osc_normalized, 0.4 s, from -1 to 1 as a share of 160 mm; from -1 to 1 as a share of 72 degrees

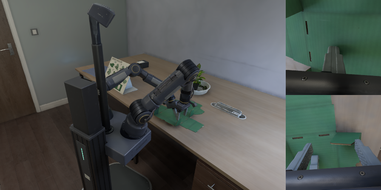R 436 -292 78, -1 7 -100, -99 17 2, 80. L 507 -227 15, -10 -47 -88, 21 85 -48, 0. Base. Camera -651 -725 848, 72 52 -46, 58 -81 0

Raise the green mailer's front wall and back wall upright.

[0.232, -0.036, 0.017, 0.000, 0.000, 0.000, -0.45, 0.000, 0.000, 0.000, 0.000, 0.000, 0.000, 1.00, 0.000, 0.000, 0.000]
